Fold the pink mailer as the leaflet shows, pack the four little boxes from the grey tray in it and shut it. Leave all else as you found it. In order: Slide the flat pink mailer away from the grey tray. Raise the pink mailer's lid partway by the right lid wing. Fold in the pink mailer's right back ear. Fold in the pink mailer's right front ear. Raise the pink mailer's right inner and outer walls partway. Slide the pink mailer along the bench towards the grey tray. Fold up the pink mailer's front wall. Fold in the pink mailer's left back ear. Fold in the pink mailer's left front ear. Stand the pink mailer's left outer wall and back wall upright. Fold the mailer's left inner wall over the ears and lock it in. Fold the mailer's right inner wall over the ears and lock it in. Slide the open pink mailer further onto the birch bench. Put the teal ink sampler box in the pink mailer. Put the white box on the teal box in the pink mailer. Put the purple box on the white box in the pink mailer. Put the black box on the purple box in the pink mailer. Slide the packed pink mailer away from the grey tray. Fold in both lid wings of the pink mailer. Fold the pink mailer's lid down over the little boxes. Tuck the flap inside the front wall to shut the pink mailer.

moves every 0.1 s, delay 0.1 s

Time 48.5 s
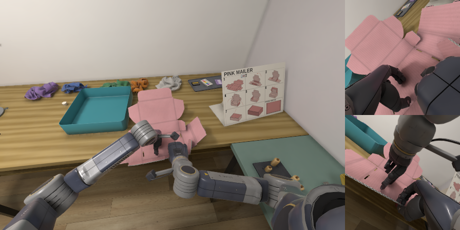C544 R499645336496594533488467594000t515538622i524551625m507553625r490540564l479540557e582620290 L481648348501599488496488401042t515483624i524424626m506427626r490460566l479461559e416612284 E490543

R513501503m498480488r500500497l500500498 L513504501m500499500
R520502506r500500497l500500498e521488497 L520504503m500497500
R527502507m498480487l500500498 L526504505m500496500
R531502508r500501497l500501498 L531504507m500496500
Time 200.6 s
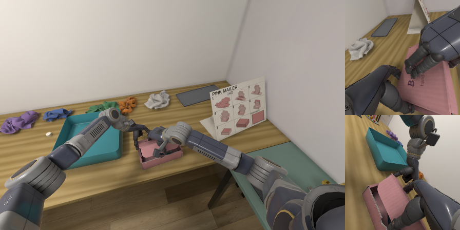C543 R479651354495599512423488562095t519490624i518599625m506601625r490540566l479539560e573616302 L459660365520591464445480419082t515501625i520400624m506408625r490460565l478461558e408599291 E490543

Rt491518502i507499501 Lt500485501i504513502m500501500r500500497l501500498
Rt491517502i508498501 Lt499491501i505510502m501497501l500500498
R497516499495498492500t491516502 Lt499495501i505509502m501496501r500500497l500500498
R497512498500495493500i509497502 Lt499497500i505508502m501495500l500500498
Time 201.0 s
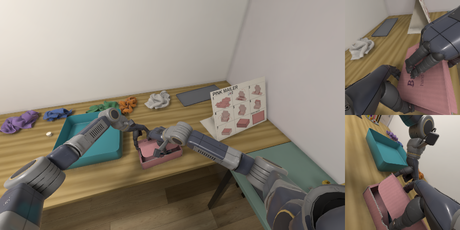C543 R479651354494599512423488562093t517493624i519602625m506601625r490540566l479539560e573616302 L459660366521591465445481418079t516500625i518400624m506411625r490460561l479460555e409599291 E490543

R497508496505493494500t491515502 Lt499498500i505507502r500499498l500499498
R496505495507492495500t490513501i509497501e503497502 Lt499498500i505506502m500497500l500499499
R496503494507491496500i510498501e504495503 Lr500499500l500500501
R496504494503492496500t489509500i510500500 Lt500497501i504503501r500499501
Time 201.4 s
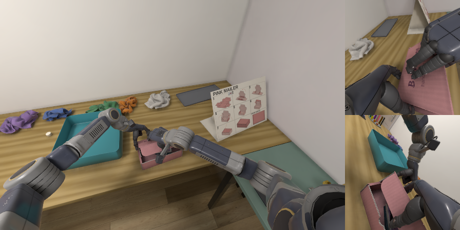C544 R480650354493597524419480555086t518499626i520598626m506601625r490540566l479539560e576617298 L460660365521591465445481419084t515503624i520403625m506407626r490459559l478459553e409599290 E490543

R495506495499493495500t488506500i511501500 Lt500493501i504504501m500501500
R494509495496493494500t487503499r500499501 Lt500492501r500499500
R494513495494493493500t486502499i512502499
R494515496493494493500t485500498i513502498
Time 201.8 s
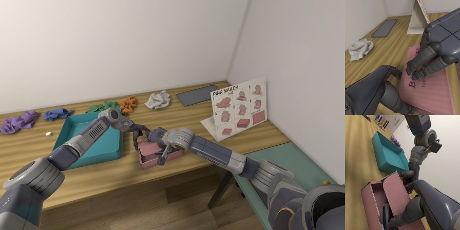C544 R479650354493596526416480551084t518501626i520598627m506601625r490540566l479539560e577616299 L459660365521591465444482419082t515503625i520404626m506407626r490458560l478460554e408599290 E490543

R494516496493494492500t484499498i513503498
R494512497t488500498i512507496r500501500
Rt490501499i511510496
R496509496t490501499i510512495 Lr500500499l500499499
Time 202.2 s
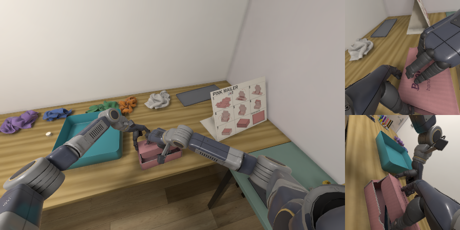C544 R479652354495598522414485549087t513495625i525594628m506601625r490540566l479539560e576614302 L459660365521591465444481419082t514503624i520404626m506407626r490458559l478460554e408599290 E490543

Rt491500499i510514494 Lt501495501m500499500
Ri510516492 Li503502500l501500500
Rt491501499i511518491 Lt501496501
Ri510517491 Lt501495501r500500501
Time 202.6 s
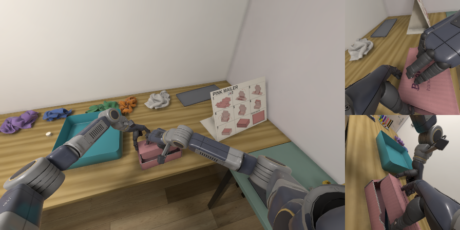C544 R479653353496598521414486549092t513493624i526598626m506601625r490540566l479539560e576614302 L459660365521591465444481419083t515504624i520404625m506407626r490458559l479459553e408599290 E490543

Rt494502500i507509496
R499500499499499499500t497505501i502502500
R501496500502505502500t498506501i500499501 Lt500495501
R502493502504510505500t500508502i498497503 Lt500496501m500499500l500500501
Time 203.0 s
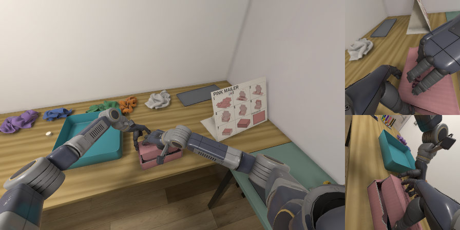C544 R479654352498598519413489548096t509488623i534612619m506601625r490540566l479539560e576614302 L460661364521591464444481420084t515504624i521404625m506407626r490458559l479459554e409599290 E490543

R501493502504510506500t501508502i492492505 Li503502501r500501501
R501495501503508504500t502509502i490491504 Lt499495501
R500503500500505502500t503509503i492492503 Lt499492501i502504501m500502500r499500500
R499510501497503500500t504510503
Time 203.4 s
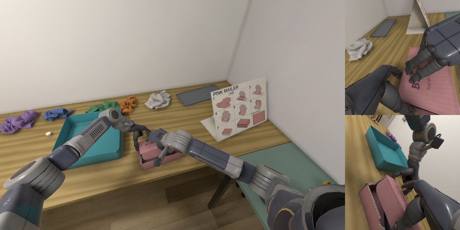C544 R480652353494597525423480560096t509490623i526603625m506601625r490540566l479539560e575619296 L460661364521591464444481420084t516504625i522404626m506406626r490459560l479459555e409599290 E490543

R499511500496501499500t505510503
R499508499497500499500t505511503
R500504495t505511503
R501500491t505511502e503501497
